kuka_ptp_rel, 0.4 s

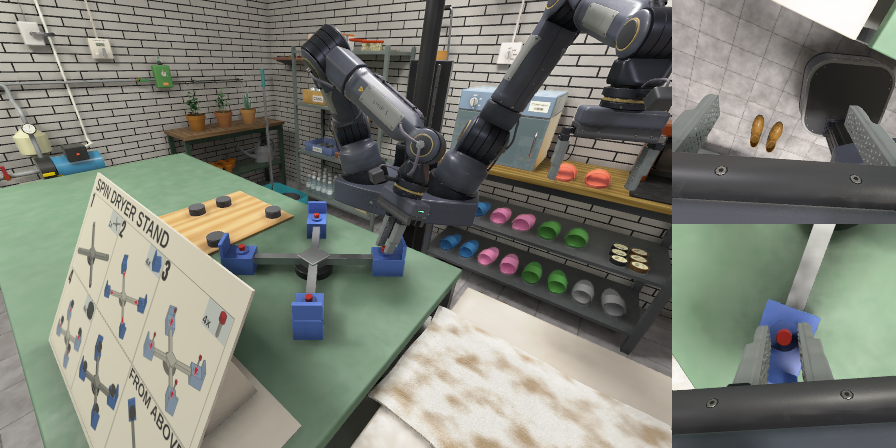R joints -20 58 28 91 -65 68 122, 467 42 889, 25 -21 -95, -66 -75 -1, 23. L joints 0 1 -16 99 -20 75 -13, 361 384 1067, 0 0 -100, 0 -100 0, 110. Torso joints 503. Base. Camera 1032 156 1250, -81 -34 -48, -39 92 2

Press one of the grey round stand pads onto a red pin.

R: PTP_REL {A1 0.10, A2 -1.43, A3 0.45, A4 0.22, A5 0.92, A6 0.80, A7 -0.86}
R: GRIP(23.9)
